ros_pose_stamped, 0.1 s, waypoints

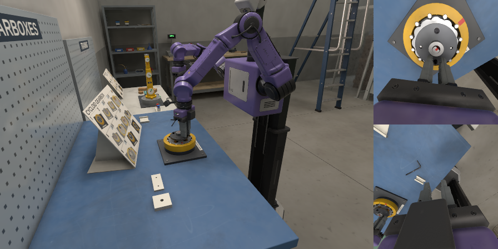R 380 -260 202, 0 0 -100, -70 -71 0, 26. L 474 162 93, 0 0 -100, -81 -59 0, 17. Base. Camera 702 979 514, -25 -88 -41, -96 29 -3
right_pose: {position: {x: 0.3799, y: -0.2603, z: 0.2020}, orientation: {x: 0.924, y: -0.381, z: 0.000, w: 0.001}}
right_gripper: {position: 0.0257}
left_pose: {position: {x: 0.4738, y: 0.1623, z: 0.0929}, orientation: {x: 0.891, y: -0.453, z: -0.001, w: 0.001}}
left_gripper: {position: 0.0172}
base: {forward: 0.0000, left: 0.0000, turn_left: 0.000}

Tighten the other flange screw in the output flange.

right_pose: {position: {x: 0.3803, y: -0.2595, z: 0.2018}, orientation: {x: 0.924, y: -0.382, z: 0.001, w: 0.001}}
left_pose: {position: {x: 0.4737, y: 0.1627, z: 0.0937}, orientation: {x: 0.891, y: -0.454, z: -0.001, w: 0.001}}
left_gripper: {position: 0.0002}
base: {forward: -0.0001, left: 0.0000, turn_left: 0.000}
